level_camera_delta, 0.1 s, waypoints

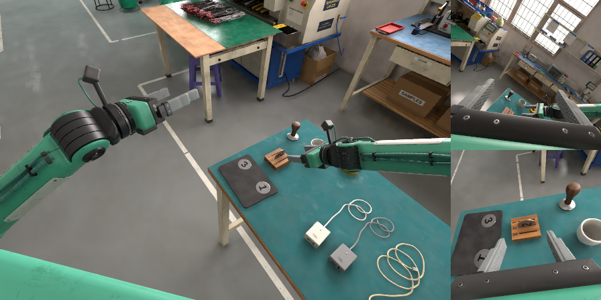R 263 629 544, -41 67 62, 84 0 55, 72. L -108 306 438, 70 7 71, 68 -39 -62, 110. Camera 752, 0 75 66, 100 0 0

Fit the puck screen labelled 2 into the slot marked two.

done
